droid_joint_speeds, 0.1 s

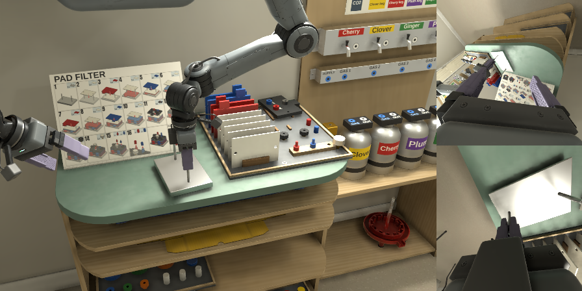R joints 18 34 -101 112 -39 -72 43, 44 -98 85, 0 -1 -100, 100 7 0, 8. L joints -51 63 -90 117 57 11 30, -139 174 243, 41 -55 -73, 35 83 -43, 94. Torso joints 739. Base. Camera -954 -77 735, 85 -9 -51, -12 -99 -1

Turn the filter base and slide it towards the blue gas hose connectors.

[-0.34, -0.19, 0.35, -0.13, 0.01, -0.16, 0.23, 1.00, 0.00, 0.02, 0.00, 0.01, 0.00, 0.00, 0.01, 0.00, 0.000, 0.000, 0.000, 0.00]
